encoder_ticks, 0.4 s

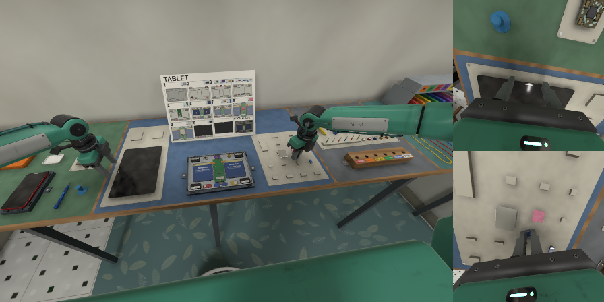R joints 100 58 -123 99 -89 64 20, 571 -383 5, 0 0 -100, 33 -94 0, 10. L joints 88 60 -103 93 93 -73 -58, 599 391 32, 0 -8 -100, 100 -1 0, 60. Torso joints 591. Base. Camera 131 -11 573, 67 -10 -74, -14 -99 0
3184,2706,647,3174,1041,2781,2273,10,3055,2732,875,3106,3101,1218,1383,60,591,0,0,2048

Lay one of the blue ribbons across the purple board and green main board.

3199,2703,656,3185,1047,2801,2288,9,3054,2732,875,3105,3101,1218,1383,60,591,0,0,2048
